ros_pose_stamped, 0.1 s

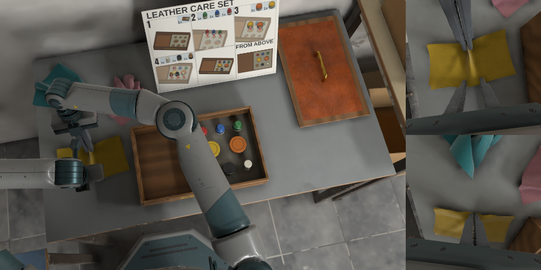R 544 177 17, -34 -1 -94, 4 -100 0, 3. L 439 173 15, 14 0 -99, 3 -100 0, 36. Base. Camera 145 -124 1264, 29 -6 -95, -17 -99 1
right_pose: {position: {x: 0.5444, y: 0.1774, z: 0.0168}, orientation: {x: 0.985, y: 0.019, z: -0.171, w: 0.001}}
right_gripper: {position: 0.0032}
left_pose: {position: {x: 0.4390, y: 0.1728, z: 0.0151}, orientation: {x: 0.997, y: 0.015, z: 0.070, w: 0.000}}
left_gripper: {position: 0.0358}
base: {forward: 0.0000, left: 0.0000, turn_left: 0.000}

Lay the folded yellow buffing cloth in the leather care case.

right_pose: {position: {x: 0.5443, y: 0.1773, z: 0.0147}, orientation: {x: 0.985, y: 0.019, z: -0.171, w: 0.002}}
right_gripper: {position: 0.0000}
left_pose: {position: {x: 0.4390, y: 0.1739, z: 0.0127}, orientation: {x: 0.998, y: 0.015, z: 0.068, w: 0.000}}
left_gripper: {position: 0.0363}
base: {forward: 0.0001, left: 0.0001, turn_left: 0.000}
